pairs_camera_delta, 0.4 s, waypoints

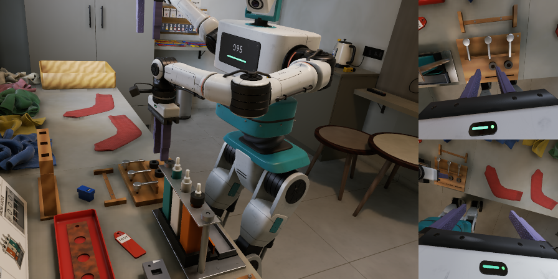R -213 -372 1217, -10 91 40, -53 -39 75, 128. L -147 41 1065, -10 91 40, -47 -39 79, 44. Base. Camera 1362, 10 -91 -40

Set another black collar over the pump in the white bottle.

R: position x=+0 y=+0 z=+0 | L: position x=-10 y=+39 z=+35 rotation rx=-0.1 ry=+2.0 rz=+1.6 | base forward=+0 left=+0 turn_left=+0.0
